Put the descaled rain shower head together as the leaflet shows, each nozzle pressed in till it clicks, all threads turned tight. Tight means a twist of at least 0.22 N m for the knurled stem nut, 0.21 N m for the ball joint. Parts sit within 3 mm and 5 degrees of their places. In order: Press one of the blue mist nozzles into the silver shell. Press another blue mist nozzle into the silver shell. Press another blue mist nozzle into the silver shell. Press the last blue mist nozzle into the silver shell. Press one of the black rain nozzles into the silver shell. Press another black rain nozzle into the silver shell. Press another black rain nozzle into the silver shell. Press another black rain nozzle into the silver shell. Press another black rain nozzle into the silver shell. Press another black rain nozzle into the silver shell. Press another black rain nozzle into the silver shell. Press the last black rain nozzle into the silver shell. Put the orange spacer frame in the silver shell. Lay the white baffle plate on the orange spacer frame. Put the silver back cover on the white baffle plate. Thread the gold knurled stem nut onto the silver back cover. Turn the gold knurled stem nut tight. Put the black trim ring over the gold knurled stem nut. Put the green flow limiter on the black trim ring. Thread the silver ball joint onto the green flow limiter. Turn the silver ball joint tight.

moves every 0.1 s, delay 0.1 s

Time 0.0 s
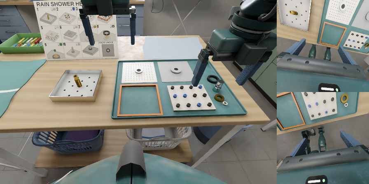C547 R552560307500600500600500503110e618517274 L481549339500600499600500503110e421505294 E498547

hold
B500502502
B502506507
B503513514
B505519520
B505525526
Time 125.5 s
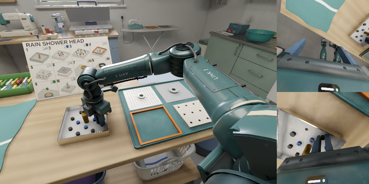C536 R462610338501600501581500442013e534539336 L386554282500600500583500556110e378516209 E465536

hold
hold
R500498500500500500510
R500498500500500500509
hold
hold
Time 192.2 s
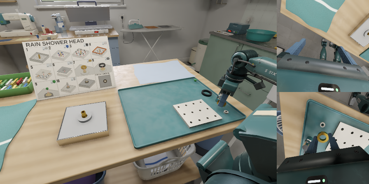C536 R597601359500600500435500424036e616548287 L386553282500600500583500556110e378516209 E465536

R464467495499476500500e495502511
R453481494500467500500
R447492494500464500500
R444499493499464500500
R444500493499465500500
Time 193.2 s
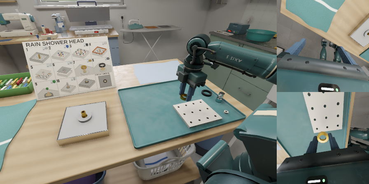C536 R547589353500600500541500409036e606544306 L386553282500600500583500556110e378516209 E465536

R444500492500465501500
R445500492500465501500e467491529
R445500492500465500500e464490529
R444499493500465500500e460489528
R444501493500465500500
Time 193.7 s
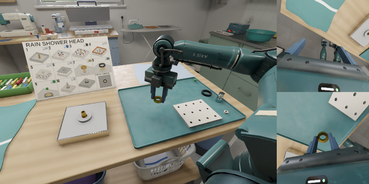C536 R519589350501600500587500451036e590540322 L386553282500600500583500556110e378516209 E465536

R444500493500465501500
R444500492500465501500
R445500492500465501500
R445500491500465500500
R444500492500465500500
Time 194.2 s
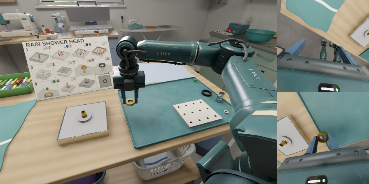C536 R490589346501600500599500513036e565537334 L386553282500600500583500556110e378516209 E465536

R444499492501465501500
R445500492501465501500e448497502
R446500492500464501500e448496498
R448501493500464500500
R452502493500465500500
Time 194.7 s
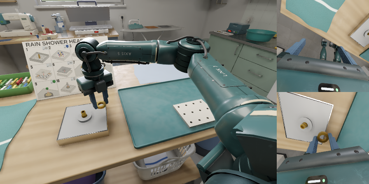C536 R461589343501600500572499570036e537536337 L386553282500600500583500556110e378516209 E465536

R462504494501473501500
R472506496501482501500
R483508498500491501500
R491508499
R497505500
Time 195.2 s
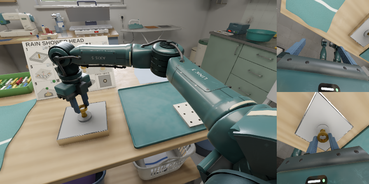C536 R445591341500600501543499590036e519538333 L386553282500600500583500556110e378516209 E465536

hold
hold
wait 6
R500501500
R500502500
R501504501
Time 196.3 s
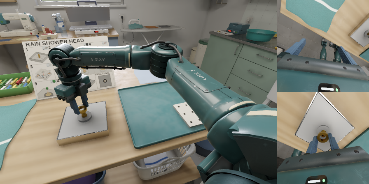C536 R445592341500600501543499590036e519538333 L386553282500600500583500556110e378516209 E465536

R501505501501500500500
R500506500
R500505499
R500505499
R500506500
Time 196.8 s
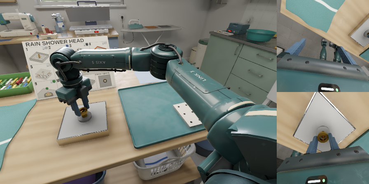C536 R445595341500600502543498590036e519539333 L386553282500600500583500556110e378516209 E465536

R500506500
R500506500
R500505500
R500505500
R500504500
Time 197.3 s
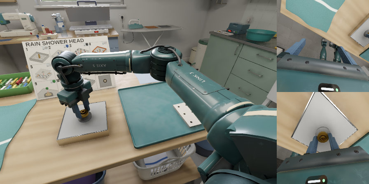C536 R445598341500600502543498590034e519541333 L386553282500600500583500556110e378516209 E465536

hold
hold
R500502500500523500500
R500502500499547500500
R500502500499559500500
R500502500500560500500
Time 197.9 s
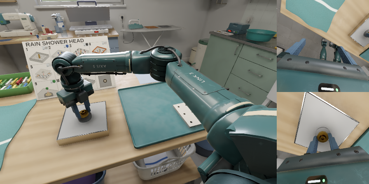C536 R445598341500600502569499573034e519541333 L386553282500600500583500556110e378516210 E465536

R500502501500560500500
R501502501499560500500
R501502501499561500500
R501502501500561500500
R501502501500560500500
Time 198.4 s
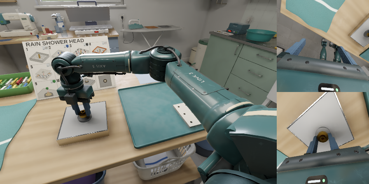C536 R445599341500600501597500475034e519541333 L386553282500600500583500556110e378516210 E465536

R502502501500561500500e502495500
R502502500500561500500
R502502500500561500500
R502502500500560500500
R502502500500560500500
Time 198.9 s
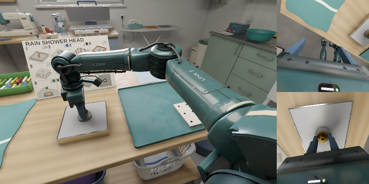C536 R445598341500600501525501403034e519539333 L386552282500600500583500556110e379516209 E465536

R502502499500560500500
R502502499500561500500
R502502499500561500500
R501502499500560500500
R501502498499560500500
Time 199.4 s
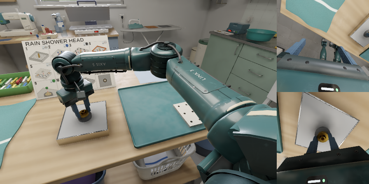C536 R445598341500600502427501431034e519538333 L386552282500600500583500556110e379516209 E465536

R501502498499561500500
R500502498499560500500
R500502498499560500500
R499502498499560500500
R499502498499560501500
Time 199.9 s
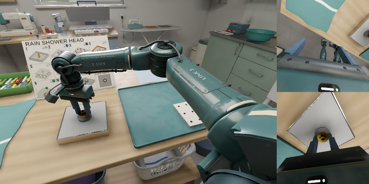C536 R445598341500600502405500531034e518537333 L386552282500600500583500556110e378516209 E465536

R499502499499559501500
R499502499499556501512
R498502499500537501500
R499502499500515500500
R500500500
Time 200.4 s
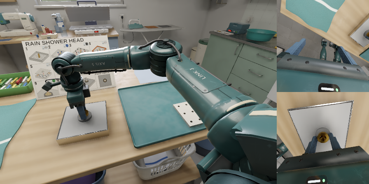C536 R445599341500600502469499595046e518536333 L386552282500600500583500556110e379516210 E465536

R500499500500496500500
R500499500500476500500
R500498500500454500500
R501499501500442500500
R501499501500440500500e501500501
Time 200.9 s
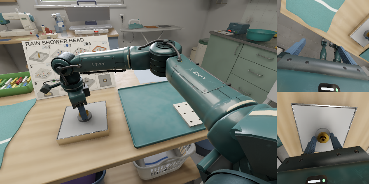C536 R445598341500600502442499581046e518537333 L386552282500600500583500556110e379516209 E465536

R500500500500441500500
R500500500500441500500
R500501500500440500500
R500500500500440500500
R500500500500440500500
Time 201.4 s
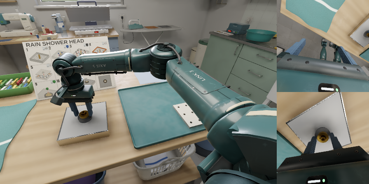C536 R445599341500600501401500488046e519539333 L386553282500600500583500556110e378516209 E465536

R500500500500440500500
R500500500500440500500
R500500500500441500500
R500500500501440500500
R500500500501440500500
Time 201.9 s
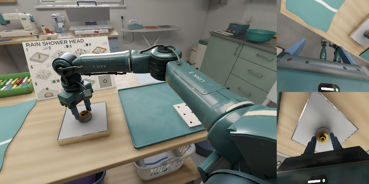C536 R445599341500600501463501407046e519541333 L386553282500600500583500556110e378516209 E465536

R500500500500440500500
R500500500500440500500e500498500
R500500500500440500500
R500500500500440500500
R500500500500440500500
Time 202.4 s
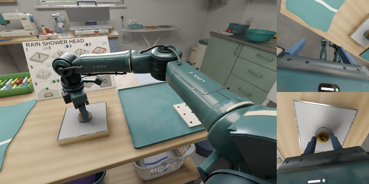C536 R445599341500600502564501423046e519540333 L386553282500600500583500556110e378516209 E465536

R500500500500440500500
R500500500500439500500
R500500500500441500500
R500500500500440500500
R500500500501440500500
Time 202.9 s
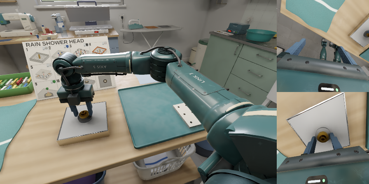C536 R445599341500600501598500520046e519542333 L386553282500600500583500556110e378516209 E465536

R500500500501440500500
R500500500500444499460
R500500500500464499460
R500501500500485500460
R500500500
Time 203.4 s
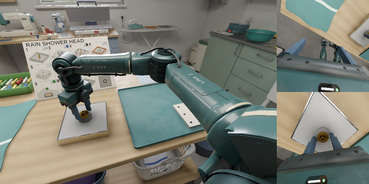C536 R445599341501600501541499591046e519542333 L386553282500600500583500556110e378516209 E465536

R500500500
R500500500500501500462
hold
R500500500500500500500
hold
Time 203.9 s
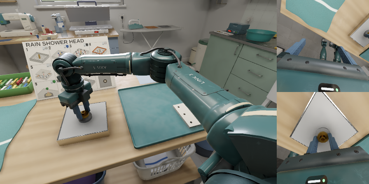C536 R445599341500600501539499592034e519543333 L386553282500600500583500556110e378516209 E465536

hold
R500500500500524500500
R500500500500548500500
R500500500500559500500e501497500
R500500500500559500500
R500500500500560500500
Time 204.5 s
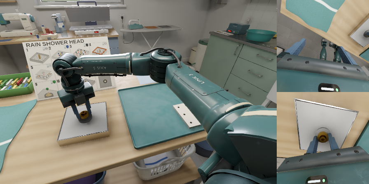C536 R445600341500600501587499550034e519543333 L386554282500600500583500556110e378517209 E465536

R500500500500560500500
R500500500500560500500
R500500500500560500500e500496499
R500500500500560500500
R500500500500560500500
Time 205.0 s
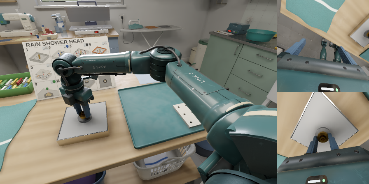C536 R445598341501600501585500448034e519540333 L386552282500600500583500556110e378515209 E465536

R500500500500560501500
R500500500500560500500
R500500500500560500500
R500500500500560500500
R500500500500561500500
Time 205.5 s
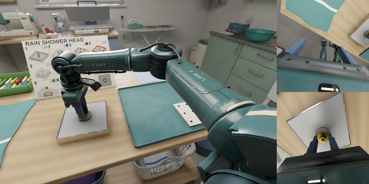C536 R445598341501600501495501400034e519539333 L386552282500600500583500556110e379516210 E465536

R500500500500560500500
R500500500500560500500
R500500500500560500500
R500500500500560500500
R500500500500560500500
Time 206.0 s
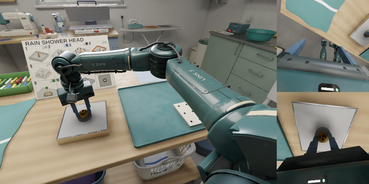C536 R445598341500600501410501457034e519538333 L386552282500600500583500556110e379516210 E465536

R500500500500560500500
R500500500500560500500
R500500500500560500500
R500500500500560500500
R500500500500560500500e500495500
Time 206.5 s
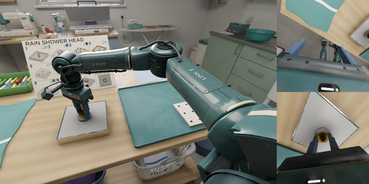C536 R445598341500600501419500559034e519538333 L386552282500600500583500556110e379516210 E465536

R500500500500556500512
R500500500500536500500
R500500500500514500500
hold
R500500500500496500500
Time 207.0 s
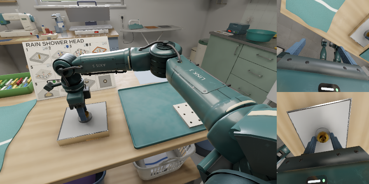C536 R445600341500600501471499596046e519538333 L386553282500600500583500556110e378516209 E465536

R500500500500476500500
R500500500500454500500
R500500500500443500500
R500500500500440500500
R500500500501440500500
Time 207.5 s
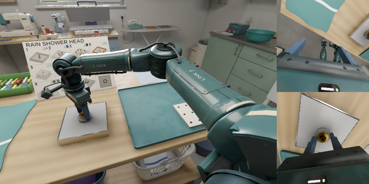C536 R445600341500600501420500559046e519538333 L386553282500600500583500556110e378516209 E465536

R500500500501440500500
R500500500500440500500
R500500500500440500500
R500500500500440500500
R500500500500440500500
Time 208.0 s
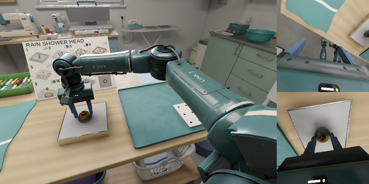C536 R445600341500600501409501458046e519540333 L386553282500600500583500556110e378516209 E465536

R500500500500440500500e501499500
R500500500501440500500
R500500500501440500500
R500500500500440500500
R500500500500440500500
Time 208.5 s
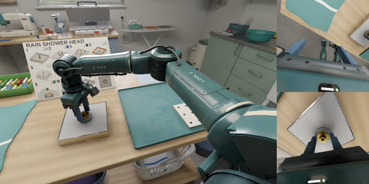C536 R445600341500600502494502400046e519541333 L386554282500600500583500556110e378517209 E465536

R500500500500440500500
R500500500500440500500
R500500500500440500500
R500500500500441500500
R500500500500440500500
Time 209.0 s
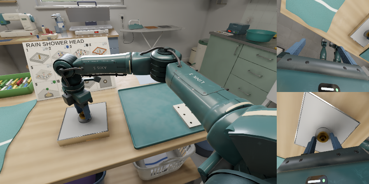C536 R445600341500600501585501447046e519542333 L386554282500600500583500556110e378517209 E465536

R500500500501440500500
R500500500501440500500
R500500500500440499500
R500500500500440499500
R500500499500440500500
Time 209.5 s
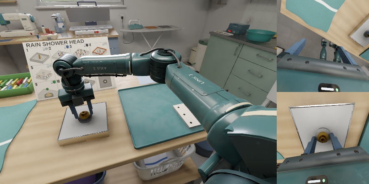C536 R445600341500600501587499549046e519543333 L386554282500600500583500556110e378517209 E465536

R500500500500444500460
R500500500500464500460
R500500500500486500460
R500500500500497500500
hold
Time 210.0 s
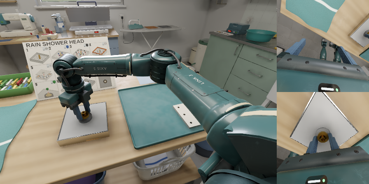C536 R445600341500600501540499592036e519543333 L386554282500600500583500556110e378517209 E465536

hold
R500500500500524500500
R500500500500548500500e500496500 Le501500500
R500500500500560500500
R500500500500560500500
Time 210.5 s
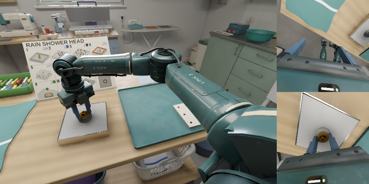C536 R445600341500600501574499567036e519542333 L386553282500600500583500556110e378516209 E465536

R500500500500560500500
R500500500500557500500
R500500500500545500500
R500500500500529500500
R500500500500521500500
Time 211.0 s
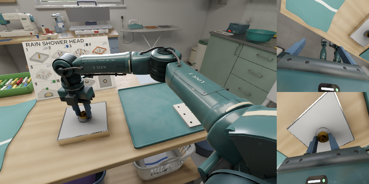C536 R445600341500600501598500481036e519542333 L386553282500600500583500556110e378516209 E465536

R500500500500520500500
R500500500500520500500
R500500500500523500500
R500500500500536500500
R500500500500550500500
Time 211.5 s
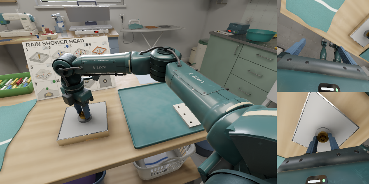C536 R445600341501600501583500444036e519542333 L386553282500600500583500556110e378516209 E465536

R500500500500558500500
R500500500500560500500e501497500
R500500500500560500500 Le499502501
R500500500500559500500e501497500
R500500500500560500500
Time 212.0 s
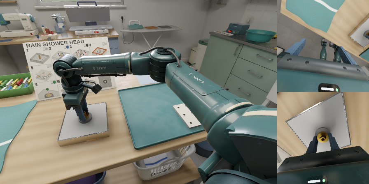C536 R445600341501600501494501400036e519541333 L386554282500600500583500556110e378516209 E465536

R500500500500560500500
R500500500500561500500
R500500500500558500500
R500500500500544500500
R500500500500530500500e500495499
